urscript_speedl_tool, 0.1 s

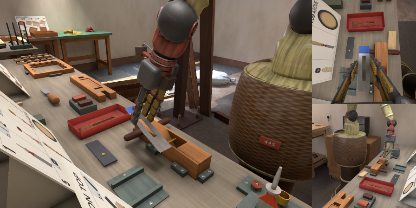R -36 286 522, -29 93 23, 70 5 71, 40. Camera 1209, 1 43 90, 100 -2 0

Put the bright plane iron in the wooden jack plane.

speedl(in_tool([0.135, 0.137, -0.039, 0.08, 0.72, -0.04]), a=5)
rq_move(199)
